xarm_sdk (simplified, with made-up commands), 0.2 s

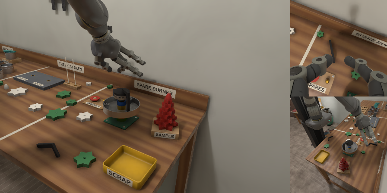R 692 38 951, 54 19 -82, 41 -91 6, 23, tips 0 -24 176, 30 123 158, 0 22 178, -30 123 158. Camera 65 -576 1239, 74 52 -43, 59 -80 5
arm.set_servo_cartesian([691.7, 38.4, 951.4, 175.5, -34.3, 27.0])
arm.set_gripper_position(131)
arm.move_thumb(0.0, -24.4, 175.8)
arm.move_index(30.3, 122.9, 158.2)
arm.move_middle(0.0, 22.4, 177.8)
arm.move_ring(-30.3, 122.9, 158.2)

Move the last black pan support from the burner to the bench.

arm.set_servo_cartesian([677.8, 17.4, 972.6, 175.8, -27.4, 11.3])
arm.set_gripper_position(132)
arm.move_thumb(0.0, -24.3, 175.9)
arm.move_index(30.3, 124.2, 156.8)
arm.move_middle(0.0, 22.2, 177.9)
arm.move_ring(-30.3, 124.2, 156.8)
